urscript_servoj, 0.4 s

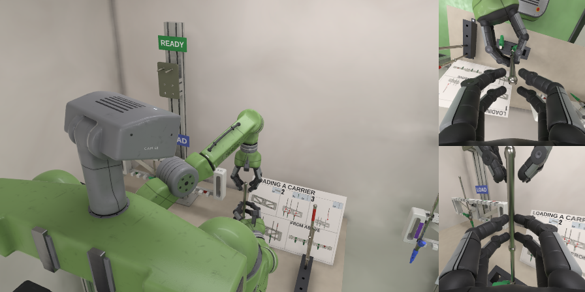R joints 3 -23 36 102 71 -48 51, 597 -89 321, 86 51 0, 51 -86 0, 5, tips 19 -11 146, 18 10 146, -18 10 146, -18 -11 146. L joints -28 72 34 9 63 -152 13, 620 -83 410, 0 0 -100, -21 98 0, 20, tips 19 18 146, 18 -18 147, -18 -17 146, -18 18 147. Torso joints 814. Base. Camera -293 -333 1056, 83 33 -46, 38 -93 2
servoj([0.0606, -0.4078, 0.6317, 1.7724, 1.2414, -0.8300, 0.8904]) # right
rq_move(244) # right
set_thumb([0.019, -0.011, 0.146]) # right
set_index([0.018, 0.010, 0.146]) # right
set_middle([-0.018, 0.010, 0.146]) # right
set_ring([-0.018, -0.011, 0.146]) # right
servoj([-0.4810, 1.2568, 0.5910, 0.1540, 1.1067, -2.6550, 0.2323]) # left
rq_move(215) # left
set_thumb([0.019, 0.018, 0.146]) # left
set_index([0.018, -0.018, 0.147]) # left
set_middle([-0.018, -0.017, 0.146]) # left
set_ring([-0.018, 0.018, 0.147]) # left
set_torso([0.814])
set_base([0.000, 0.000, 0.0000])

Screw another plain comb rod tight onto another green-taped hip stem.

servoj([0.0608, -0.4217, 0.6548, 1.7544, 1.2467, -0.8264, 0.8802]) # right
rq_move(255) # right
set_thumb([0.019, 0.003, 0.140]) # right
set_index([0.018, -0.008, 0.137]) # right
set_middle([-0.018, -0.010, 0.136]) # right
set_ring([-0.018, 0.009, 0.137]) # right
servoj([-0.4712, 1.1519, 0.7682, 0.0958, 1.1478, -2.7022, 1.1902]) # left
rq_move(214) # left
set_index([0.018, -0.018, 0.146]) # left
set_ring([-0.018, 0.017, 0.146]) # left
set_base([0.000, 0.000, 0.0001])
